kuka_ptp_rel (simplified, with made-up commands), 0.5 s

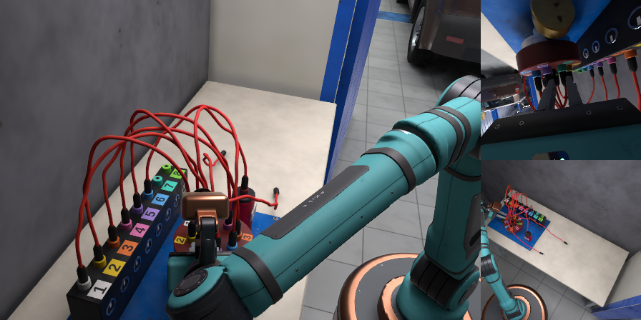R joints -42 19 90 -53 107 121, 675 317 156, 17 -87 -46, 98 19 0, 21. Base. Camera 600 834 704, 4 -83 -56, -99 -10 7

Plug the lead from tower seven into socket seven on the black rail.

PTP_REL {A1 -2.70, A2 -9.40, A3 10.15, A4 5.51, A5 -2.90, A6 2.25}
